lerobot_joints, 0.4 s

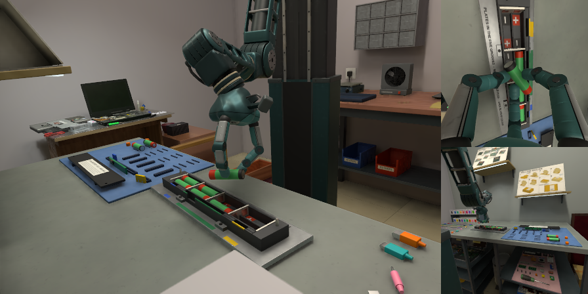R joints -10 18 88 36 -106 60, 506 146 941, 35 10 -93, 66 -73 17, 20, tips 0 -17 150, 19 11 152, -13 8 150. Torso joints 811. Base. Camera 943 507 1161, -72 -63 -29, -64 77 -8
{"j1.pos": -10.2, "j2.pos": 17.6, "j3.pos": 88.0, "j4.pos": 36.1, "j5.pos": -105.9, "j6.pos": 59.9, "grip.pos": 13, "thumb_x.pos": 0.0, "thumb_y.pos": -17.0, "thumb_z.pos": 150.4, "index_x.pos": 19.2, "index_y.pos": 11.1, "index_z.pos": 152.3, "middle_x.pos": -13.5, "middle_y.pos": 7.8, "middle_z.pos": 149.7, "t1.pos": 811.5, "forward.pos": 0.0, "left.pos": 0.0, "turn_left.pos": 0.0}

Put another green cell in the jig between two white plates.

{"j1.pos": -17.5, "j2.pos": 34.3, "j3.pos": 57.2, "j4.pos": 40.2, "j5.pos": -90.6, "j6.pos": 86.5, "grip.pos": 3, "thumb_x.pos": 0.0, "thumb_y.pos": -14.0, "thumb_z.pos": 149.2, "index_x.pos": 7.6, "index_y.pos": 4.3, "index_z.pos": 146.6, "middle_x.pos": -8.7, "middle_y.pos": 5.5, "middle_z.pos": 147.3, "t1.pos": 811.5, "forward.pos": 0.0, "left.pos": 0.0, "turn_left.pos": 0.0}
